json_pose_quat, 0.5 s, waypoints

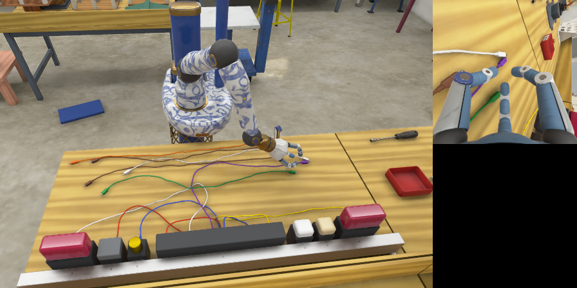R 403 416 51, -1 82 -58, 85 31 42, 29, tips 0 -22 146, 19 11 146, -19 11 147. Base. Camera 1170 -39 962, -69 10 -72, 12 99 2
{"arm": {"position": [0.403, 0.416, 0.051], "rotation": [0.228, -0.430, -0.778, -0.398], "gripper": 0.029, "thumb": [0.000, -0.022, 0.146], "index": [0.019, 0.011, 0.146], "middle": [-0.019, 0.011, 0.147]}, "base": [0.000, 0.000, 0.000]}

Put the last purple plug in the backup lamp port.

{"arm": {"position": [0.401, 0.445, 0.036], "rotation": [0.143, -0.426, -0.810, -0.377], "gripper": 0.033, "thumb": [0.000, -0.024, 0.146], "index": [0.021, 0.012, 0.146], "middle": [-0.022, 0.012, 0.146]}}
